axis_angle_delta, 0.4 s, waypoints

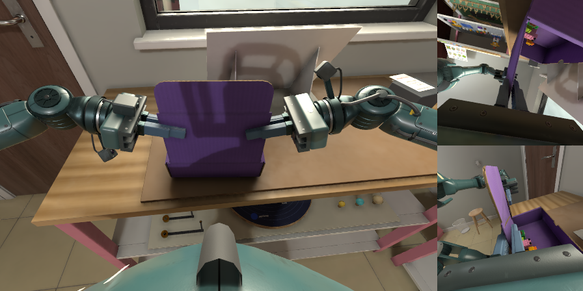R 398 -64 173, 0 97 -26, 100 0 0, 7. L 396 76 178, 3 -97 -25, 100 3 -1, 8. Base. Head 0 46. Camera 110 0 427, 70 0 -72, 0 -100 0

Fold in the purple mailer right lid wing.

right position: 0.4 -1.1 -0.7; rotation: -0.87 0.13 -0.48 0.7; gripper: 0.0
left position: 0.5 -1.3 -0.8; rotation: 0.04 -0.01 -1.00 2.1; gripper: 0.4
base: 0.0 0.0 0.0
head: 0.2 -0.2
